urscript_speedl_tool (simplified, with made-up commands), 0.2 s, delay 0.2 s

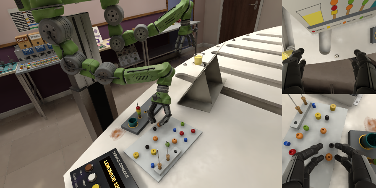R 9 548 606, -26 84 -48, -88 0 47, 29, tips 18 -23 146, 18 22 146, -18 23 146, -18 -22 146. L 258 354 1103, 0 100 0, -79 0 -62, 126, tips 18 74 147, 18 -74 147, -18 -74 147, -18 74 147. Base. Camera 595, -7 52 85, 99 14 0

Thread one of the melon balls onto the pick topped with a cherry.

right: speedl(in_tool([0.000, 0.000, 0.002, 0.00, 0.00, 0.00]), a=5)
right: rq_move(191)
right: set_thumb([0.000, 0.000, 0.000])
right: set_index([0.000, 0.000, 0.000])
right: set_middle([0.000, 0.000, 0.000])
right: set_ring([0.000, 0.000, 0.000])
left: speedl(in_tool([0.000, 0.000, 0.000, 0.00, 0.00, 0.00]), a=5)
left: rq_move(0)
left: set_thumb([0.000, 0.000, 0.000])
left: set_index([0.000, 0.000, 0.000])
left: set_middle([0.000, 0.000, 0.000])
left: set_ring([0.000, 0.000, 0.000])
set_base([0.000, 0.000, 0.00])
